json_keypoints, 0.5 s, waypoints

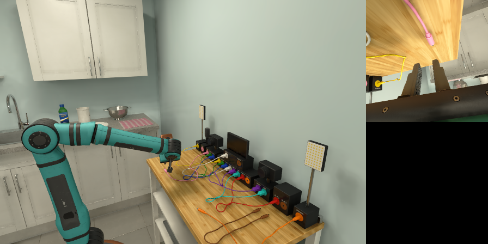R 553 13 927, 29 67 -68, -92 39 -1, 22. Camera -49 -910 1482, 60 76 -27, 78 -62 -3
{"arm": {"points": [518.9, -67.6, 1008.6, 572.6, 5.1, 926.9, 534.2, 21.1, 926.6]}}

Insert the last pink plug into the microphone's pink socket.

{"arm": {"points": [514.5, -68.1, 954.8, 560.9, 13.5, 877.1, 521.1, 25.7, 877.3]}}
